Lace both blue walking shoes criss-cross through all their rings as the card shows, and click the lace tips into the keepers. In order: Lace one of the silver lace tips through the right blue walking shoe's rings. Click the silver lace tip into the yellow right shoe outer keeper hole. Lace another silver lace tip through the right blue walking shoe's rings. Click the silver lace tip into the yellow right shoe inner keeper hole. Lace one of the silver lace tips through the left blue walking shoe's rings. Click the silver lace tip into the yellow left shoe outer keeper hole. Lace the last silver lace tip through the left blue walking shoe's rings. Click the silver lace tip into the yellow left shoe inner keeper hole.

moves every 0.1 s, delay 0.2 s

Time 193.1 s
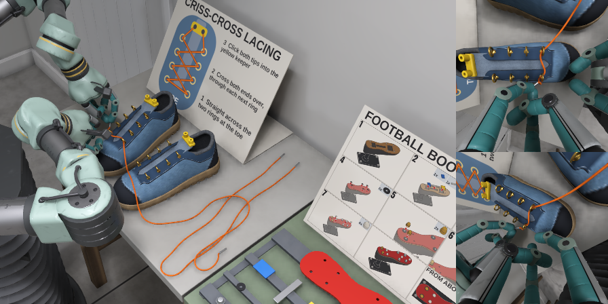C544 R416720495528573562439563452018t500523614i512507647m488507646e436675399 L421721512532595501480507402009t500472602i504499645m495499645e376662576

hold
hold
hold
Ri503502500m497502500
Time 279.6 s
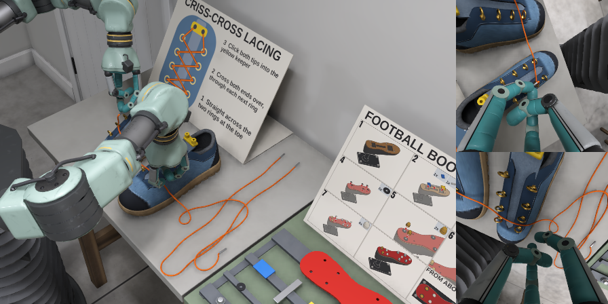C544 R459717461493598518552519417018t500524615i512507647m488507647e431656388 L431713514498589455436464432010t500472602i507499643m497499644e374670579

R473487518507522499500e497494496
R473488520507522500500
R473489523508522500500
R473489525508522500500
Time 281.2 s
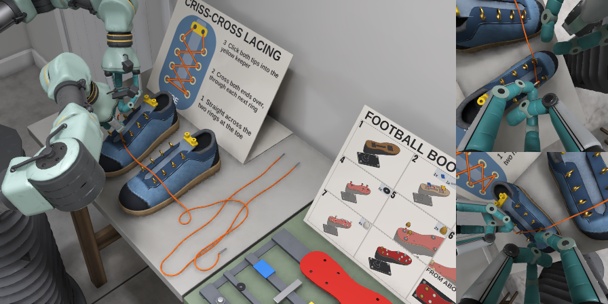C544 R429707495523585547463552423018t500524615i512507647m488507647e431652399 L431713514498589455436464432010t500472602i507499643m497499644e374670579

R494501519505508502500
R496501514503505501500
R497500510
hold
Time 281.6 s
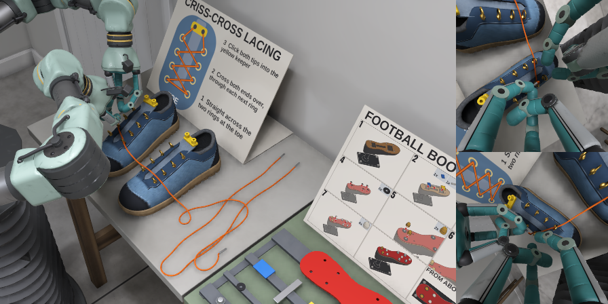C544 R427707503527582550452556433018t500524615i512507647m488507647e431653406 L431713514498589455436464432010t500472602i507499643m497499644e374670579

hold
hold
hold
R501500501498500501500
R502500503495500503500
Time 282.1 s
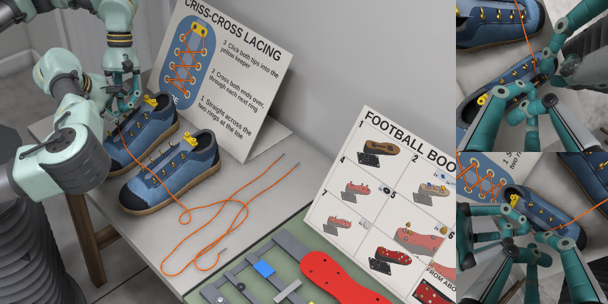C544 R427708506528582550450557434018t500524615i512507647m488507647e431654409 L431713514498589455436464432010t500472602i507499643m497499644e374670579

R504501507490500506500
R506501509486500508500
R506502511485500509500
R506502510485500508500
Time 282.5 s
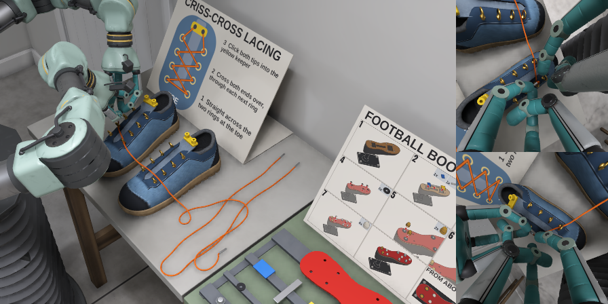C544 R428708506525585546449552432018t500524615i512507647m488507647e431653412 L431713514498589455436464432010t500472602i507499643m497499644e374670579

R503503507489500506500
R502504504493500504500
R500505501
R500504499
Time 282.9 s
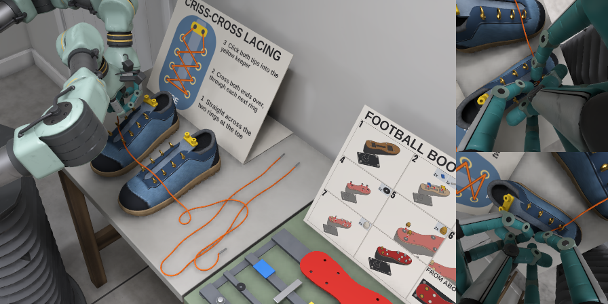C544 R430710510516594530445534424018t500524615i512507647m488507647e428651422 L431713514498589455437464432010t500472602i507499643m497499644e374670579

hold
R499500499
hold
hold
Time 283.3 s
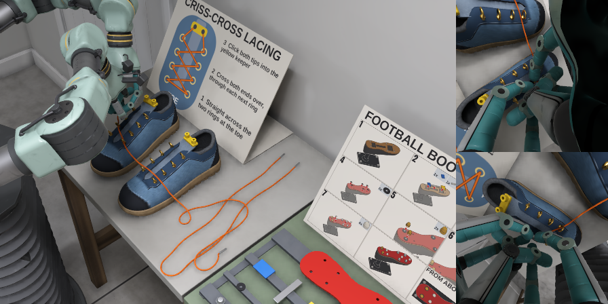C544 R430711510515595528444532423018t500524615i512507647m488507647e428651424 L431713514498589455436464432010t500472602i507499643m497499644e374670579

hold
hold
hold
R499498498
hold
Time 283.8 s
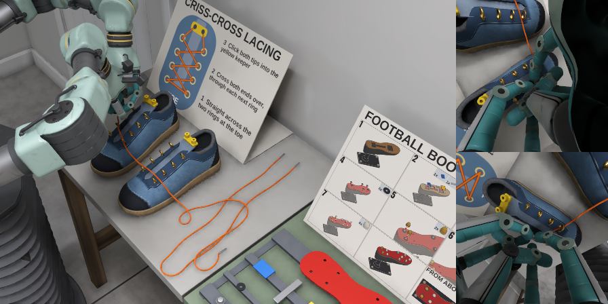C544 R430712510515595528444532423018t500524615i512507647m488507647e428651424 L431713514498589455436464432010t500472602i507499643m497499644e374670579

hold
hold
Ri492496497m509495496
Ri490495496
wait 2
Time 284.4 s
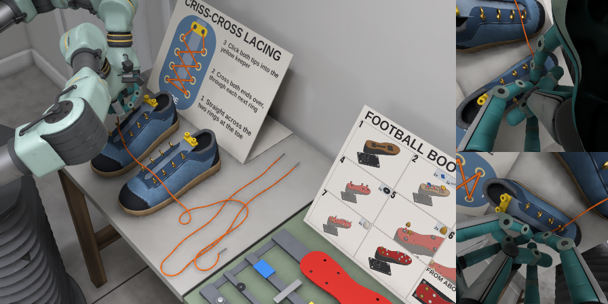C544 R430711510515595528444532423013t500524615i508505646m492505645e428651423 L431713514498589455437464432010t500472602i507499643m497499644e374670579

hold
Rt500500499
Rt500500497
Rt500500497
hold
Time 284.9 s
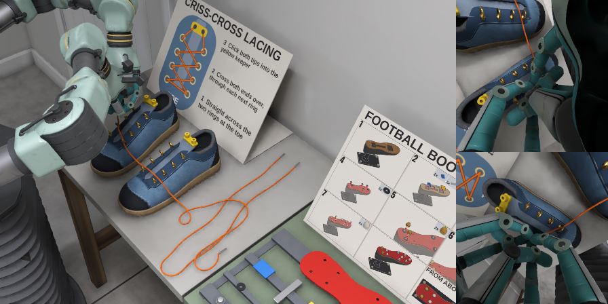C544 R430711510515595528444532423009t500524615i506503645m494503644e428651423 L431713514498589455437464432010t500472602i507499643m497499644e374670579

Rt500500499
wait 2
Rt500500501
Rt500500502
Rt500500502i506504501m495504502
Ri506504502
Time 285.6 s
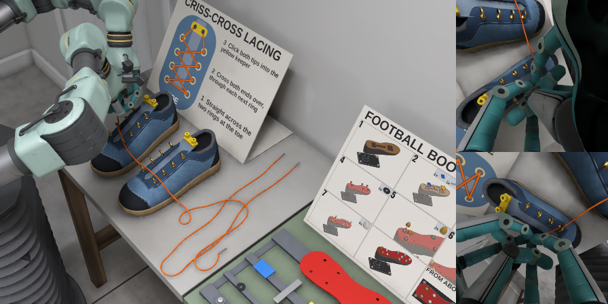C544 R430711510515595528444532423009t500524611i506503645m494503644e428651423 L431713514498589455436464432010t500472602i507499643m497499644e374670579

Rt500500498
hold
hold
hold
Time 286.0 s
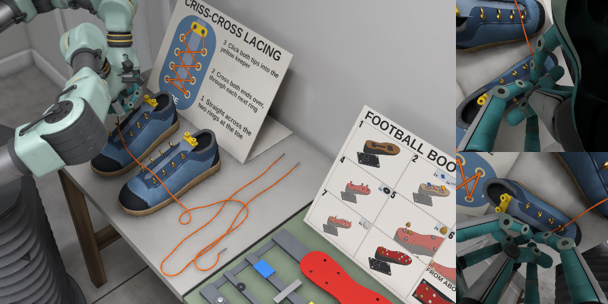C544 R430711510515595528444532423016t500524613i511506646m490506646e428651423 L431713514498589455437464432010t500472602i507499643m497499644e374670579

hold
Rt500500501
hold
Rt500500502
Rt500500502
Rt500500502
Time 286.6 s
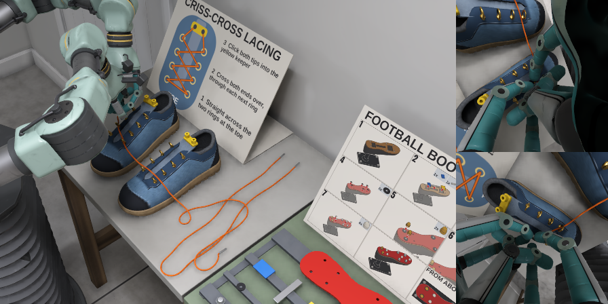C544 R430711510515595528444532423018t500524613i512506647m489506646e428651423 L431713514498589455436464432010t500472602i507499643m497499644e374670579

hold
hold
R499499499
R499500499
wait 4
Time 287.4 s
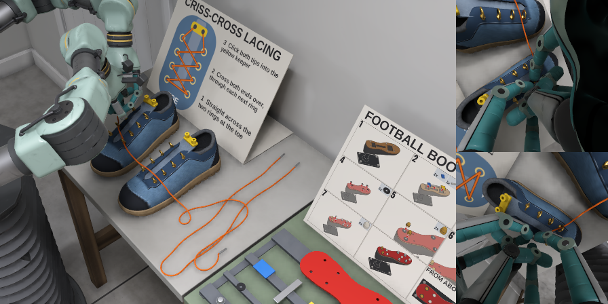C544 R430712510515595528444532423018t500524614i512506647m489506646e428651424 L431713514498589455436464432010t500472602i507499643m497499644e374670579

hold
hold
Ri490495496m509495497
hold
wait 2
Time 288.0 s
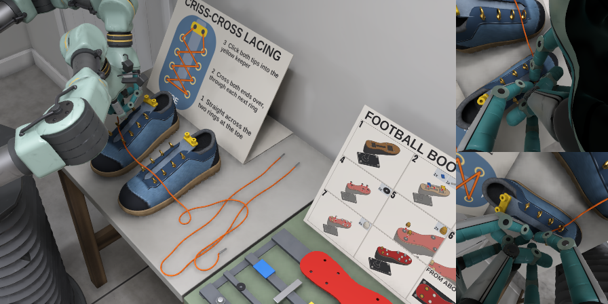C544 R430712510515595528444532423015t500524614i510506646m490505646e428652424 L431713514498589455436464432010t500472602i507499643m497499644e374670579

hold
Rm504499498
Rt500500497
hold
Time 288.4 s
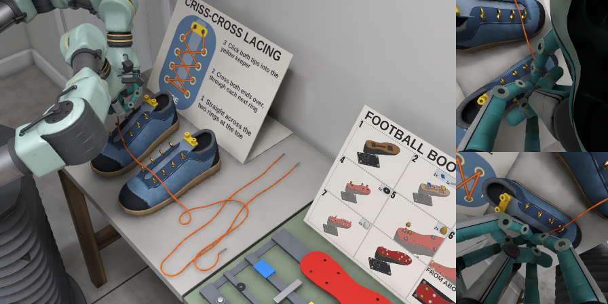C544 R430712510515595528444532423009t500524614i506503645m494502645e428652424 L431713514498589455437464432010t500472602i507499643m497499644e374670579

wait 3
Ri505504502m495504502
Rt500500501
Rt500500502
hold
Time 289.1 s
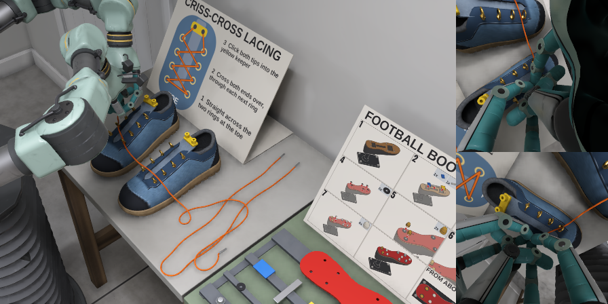C544 R430712510515595528444532423009t500524611i506503645m494503645e428652424 L431713514498589455437464432010t500472602i507499643m497499644e374670579

hold
Rt500500498m499501500
Rt500500497
hold
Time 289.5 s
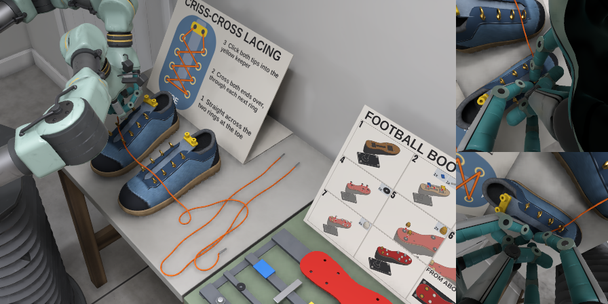C544 R430712510515595528444532423017t500524613i511506647m489506647e428652424 L431713514498589455436464432010t500472602i507499643m497499644e374670579

hold
Rt500500501
hold
Rt500500502
hold
Rt500500502
R498498498t500500502
R497497497
R496494494502500499500
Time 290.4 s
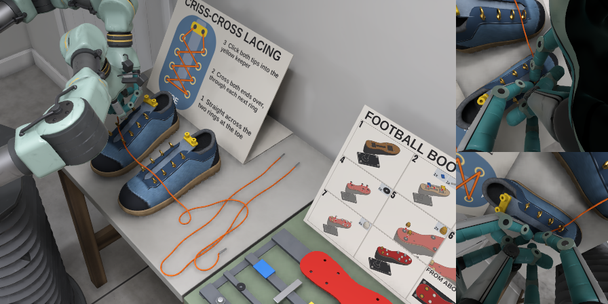C544 R430712510515595528444532423018t500524613i511506647m488507647e428652424 L431713514498589455436464432010t500472602i507499643m497499644e374670579

R495492492504501497500
R494491490508503495500
R493490490512504492500
R493491491513504492500
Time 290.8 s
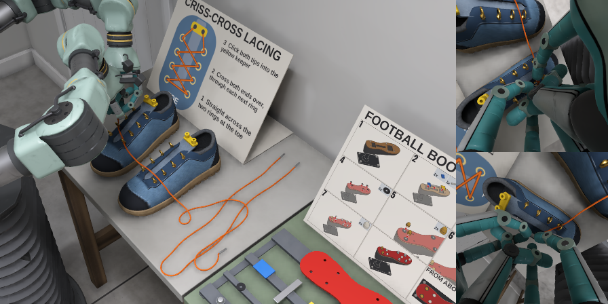C544 R429711509516594530444533424018t500524614i511506647m488507647e429651422 L431713514498589455437464432010t500472602i507499643m497499644e374670579

R494493493511503494500
R495495495508502496500
hold
hold
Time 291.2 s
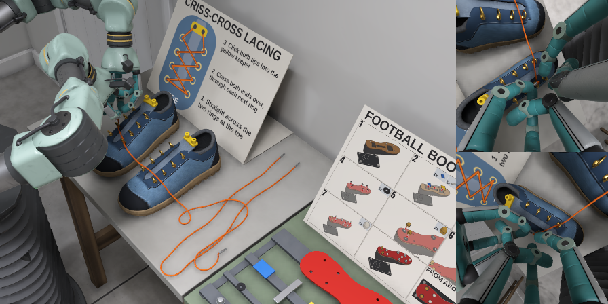C544 R427708507525588541445548432018t500524614i511506647m488507647e430650415 L431713514498589455436464432010t500472602i507499643m497499644e374670579

hold
hold
hold
hold
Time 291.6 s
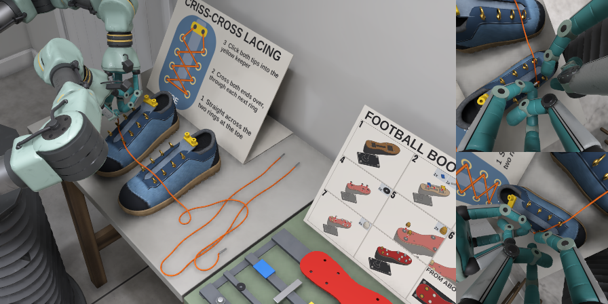C544 R427707506527586544445551434018t500524614i511506647m488507647e430650413 L431713514498589455437464432010t500472602i507499643m497499644e374670579

hold
R500499498
hold
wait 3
R501501500502501498500
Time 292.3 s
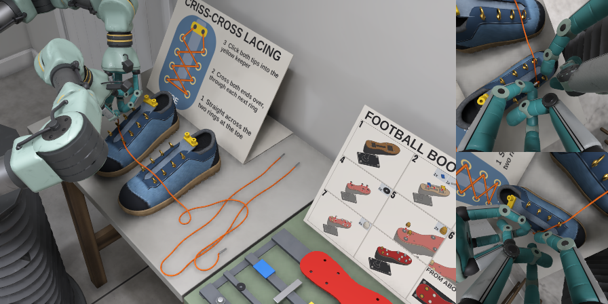C544 R427707506527586544445551434018t500524614i511506647m488507647e430651413 L431713514498589455437464432010t500472602i507499643m497499644e374670579

R502504502503502496500e500502502
R503509504506504494500e501505503 Le502497498
R503511506508505493500
R502511506507504494500
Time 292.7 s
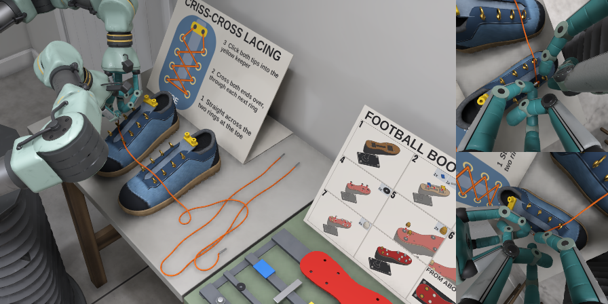C544 R428708507530584545445554436018t500524614i511506647m488507647e430651413 L431713514498589455437464432010t500472602i507499643m497499644e374670579

R502510504
R501507503502501498500
hold
R500501500
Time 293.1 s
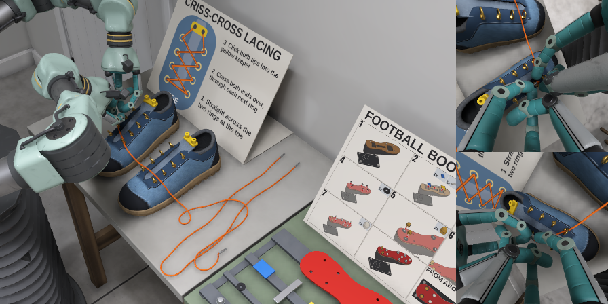C544 R429712509537579549446561442018t500524614i511506647m488507647e431653415 L431713514498589455437464432010t500472602i507499643m497499644e374669579

hold
hold
hold
Ri491495496m508495497
R499499499m509494496
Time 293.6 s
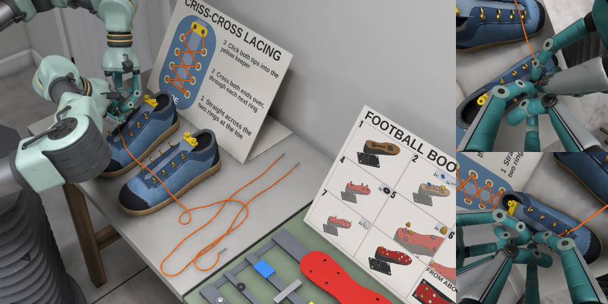C544 R429713509537579549446562442018t500524614i511506647m488507647e431654416 L431713514498589455436464432010t500472602i507499643m497499644e374669579

hold
Ri491496495m512494494
Ri486495493m515494492
Ri484495491m516495491
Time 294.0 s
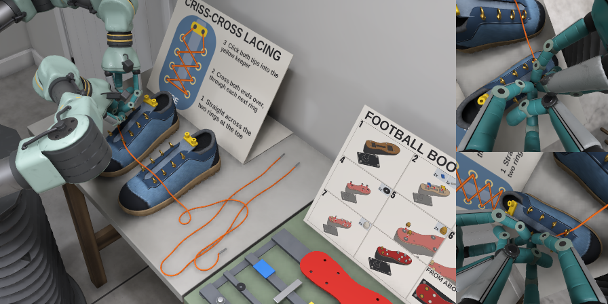C544 R429713509537579549446561442012t500524614i508503645m492503646e431654416 L431713514498589455437464432010t500472602i507499643m497499644e374669579

Rt500500497i483496490m518495489
Ri481497489m518497489 Lt500500501i492501499m502500499
Ri481499489m519498489 Li488500498m503500498
Lt500500498i488499498m505501496
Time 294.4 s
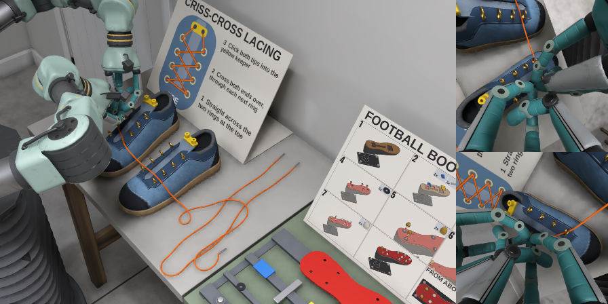C544 R429713509537579549446561442009t500524614i506501645m493502645e431654416 L431713514498589455437464432010t500472602i507498643m497499644e374669579

Ri496500498m504499498 Li486502495m509502494
Ri493499496m507498496 Li487504492m513503492
Rt500500501i491498494m509496494 Li490504493m517504490
Rt500500502i488498493m512495492
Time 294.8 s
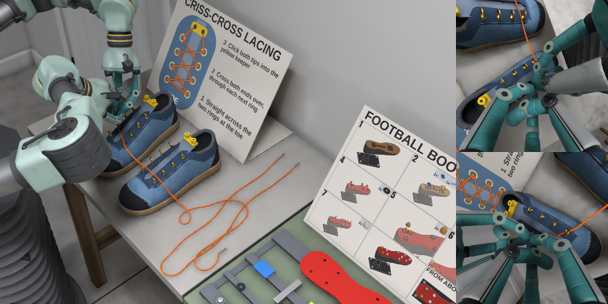C544 R429713509537579549446562442008t500524611i505502644m494503645e431654416 L431713514498589455436464432011t500472600i502497645m492497645e374669579

Ri487497492m514495491
Ri485497491m516494489
Rt500500498i483497489m517495489
Ri482498489
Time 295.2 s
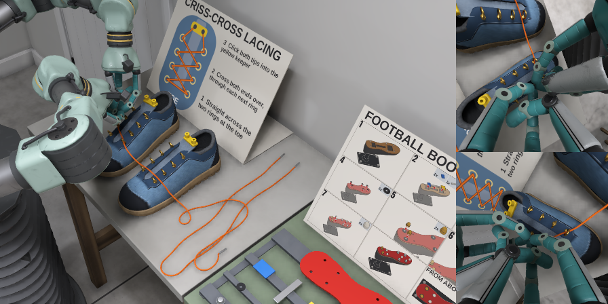C544 R429713509537579549446561442008t500524613i505502644m495502644e431654416 L431713514498589455437464432010t500472600i503498645m493498645e374669579

Ri481499489m517496489
Ri481499488
hold
hold
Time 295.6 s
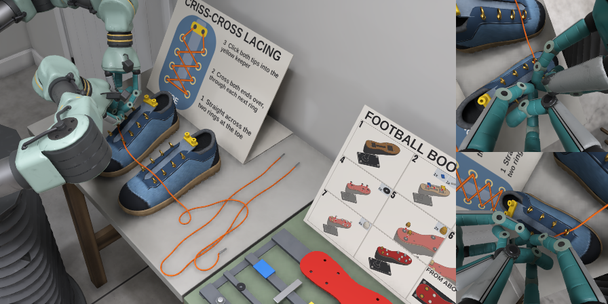C544 R429713509537579549446561442008t500524611i505502644m495502644e431654416 L431713514498589455437464432010t500472600i503498645m493498645e374669579

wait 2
Lt500500501i509495502m492496500
Lt500500502i508495501
Li508496500m492496499
Li507496501m496497501
Li503499501m500499501
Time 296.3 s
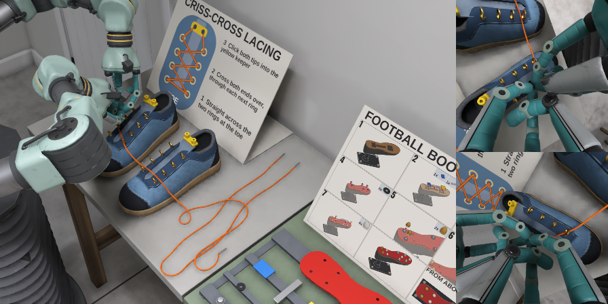C544 R429713509537579549446562442008t500524611i505502644m495502644e431654416 L431713514498589455437464432013t500472601i505496645m492497644e374669579

Lt500500498i500500501m502500502
Li499501501
Lm502500501
hold
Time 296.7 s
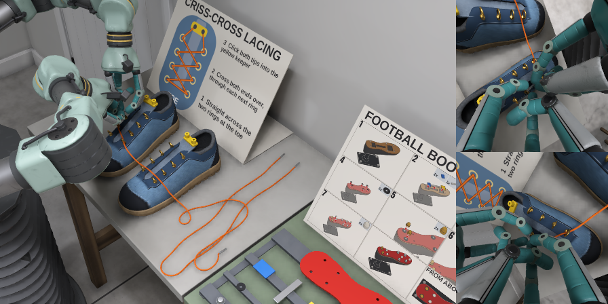C544 R429713509537579549446562442008t500524611i505502644m495502644e431654416 L431713514498589455436464432023t500472602i513492646m486493645e374669579

hold
R502500496501501504500 L502495501t500500501
R504501493501503508500 L505492502500500501500t500500502
R508502488502505514500 L514491501502500502500
R511503486502506519500 L522493497504500503500
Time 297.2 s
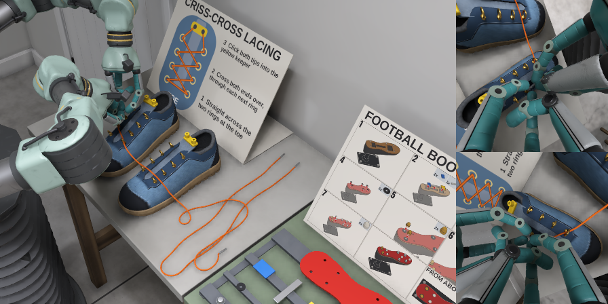C544 R429713509536579549445561443008t500524611i505502644m495502644e431654415 L431713514498589455437464432021t500472600i512493647m488493646e374669579

R514505484502506520500 L528497494506500504500t500500501
R514506485502505518500 L530500491506500505500
R511506488502503512500 L523500493t500500498
R508505493 L514499495503500502500
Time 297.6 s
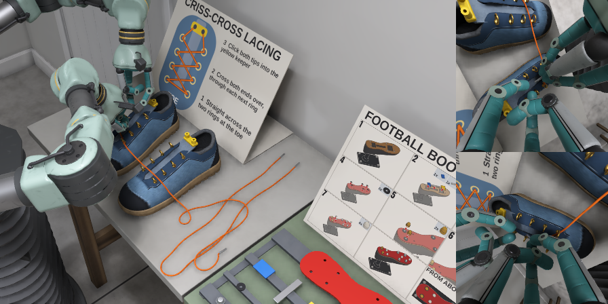C544 R432715505525584549432551447008t500524611i505502644m495502644e433660408 L437711514495591458438464431021t500472602i512493647m488493646e380666574

R504503496
hold
R500500499 L499499499t500500501
hold
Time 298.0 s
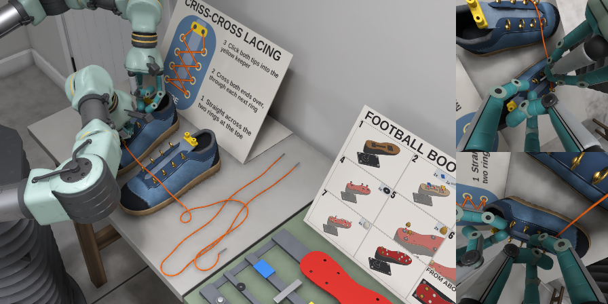C544 R435717502517585550425544450008t500524611i505502644m495502644e435665404 L443711512492592462439465429021t500472600i512493647m488493646e386664567

Lt500500502
hold
hold
hold
Lt500500498
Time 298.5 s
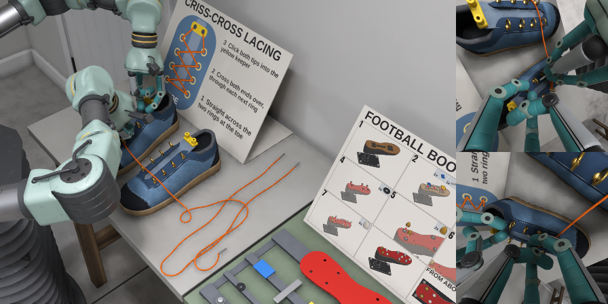C544 R436717502517585550425544450008t500524611i505502644m495502644e435665403 L443711512492592462439465429021t500472602i512493647m488493646e386664567

hold
R498498500
hold
hold
Lt500500501
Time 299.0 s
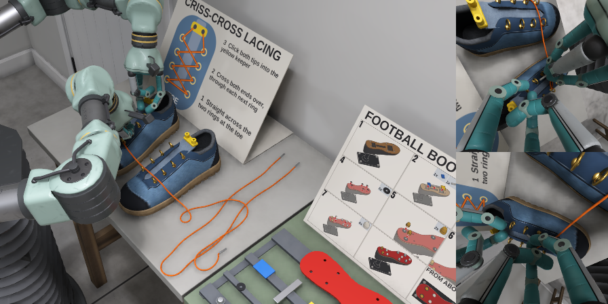C544 R436717502517585550425544450008t500524611i505502644m495502644e435665403 L443712512492592462439465429021t500472600i512493647m488493646e386664567

Lt500500502
hold
hold
hold
Lt500500498
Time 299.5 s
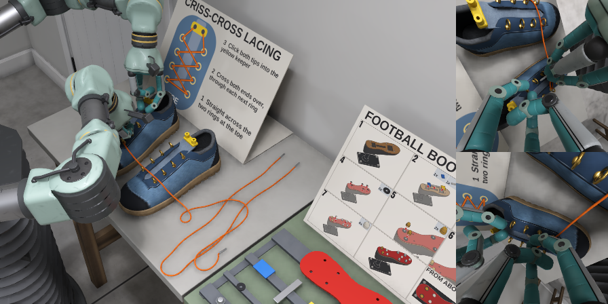C544 R435717503517585550425544450008t500524611i505502644m495502644e435665404 L443712512492592462439465429021t500472602i512493647m488493646e386664567

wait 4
Lt500500501
Lt500500502
hold
hold
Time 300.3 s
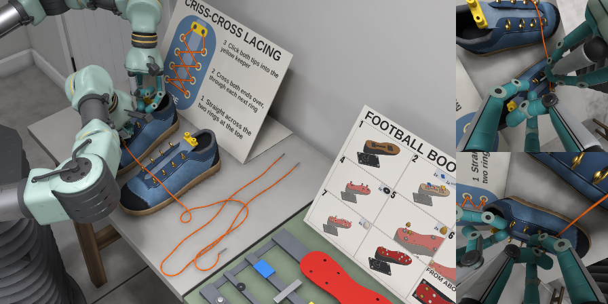C544 R435717503517585550425544450008t500524611i505502644m495502644e435665404 L443711512492592462439465429021t500472600i512493647m488493646e386664567

hold
Lt500500498
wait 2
R499500499502504500500 L500499499501500503500
R499501499504507499500 L500500499502499507500
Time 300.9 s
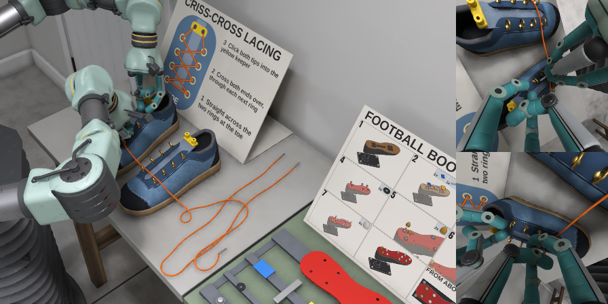C544 R435717503517585550425544450008t500524611i505502644m495502644e435665404 L443712512492592462439465429021t500472600i512493647m488493646e386664567

R498502498507511498500 L502500499504498513500t500500501
R498502498509514497500 L502501499505498517500t500500502
R497502498510516497500 L503501498505497519500
R497502499510516497500 L503501498506497519500
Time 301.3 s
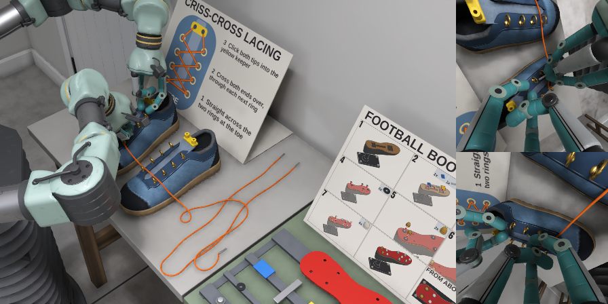C544 R435718503522582552422547459008t500524611i505502644m495502644e435666403 L444712512483592464443462427021t500472601i512493647m488493646e388663564

R498503501508512498500 L502501499506497520500
R498503502506508498500 L502501499506497519500t500500498
R499502502 L501501499505497517500
L501500498504498513500
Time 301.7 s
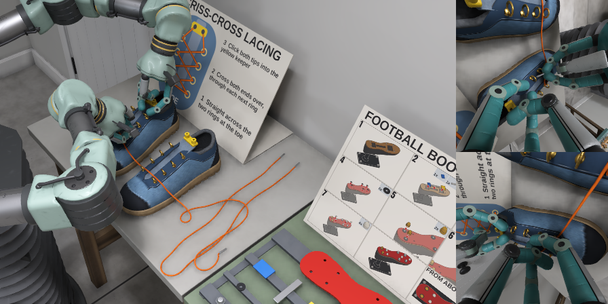C544 R435719503534576556418553477008t500524611i505502644m495502644e436669403 L444713513464588469455455423021t500472602i512493647m488493646e396661551

hold
L499499498
Rt500500501i495499498m506499497 Lt500500501
R499499500t500500499i493499497m508498496 Lt500500502
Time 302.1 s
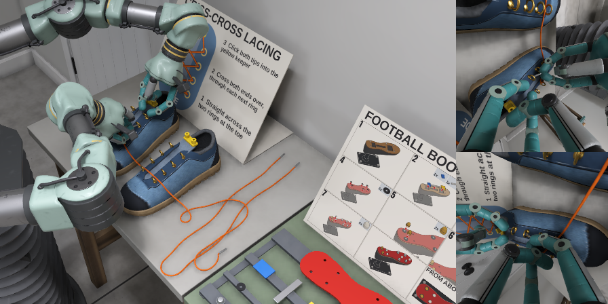C544 R435720503536574557418554480008t500524611i505502644m495502644e436670404 L445713512452583472463452420021t500472600i512493647m488493646e402662537

Ri491499496m511497495
Ri488499494m514497493
Ri486499493m516497491
Rt500500501i484499491m518497489 Lt500500498
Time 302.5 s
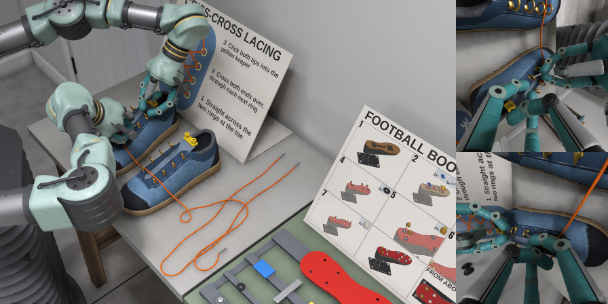C544 R435719503536574557418554480007t500524610i505501644m495502644e436670404 L445713512452583472463452420021t500472602i512493647m488493646e403662536

hold
hold
L495500500
hold
R499500500 Lt500500501
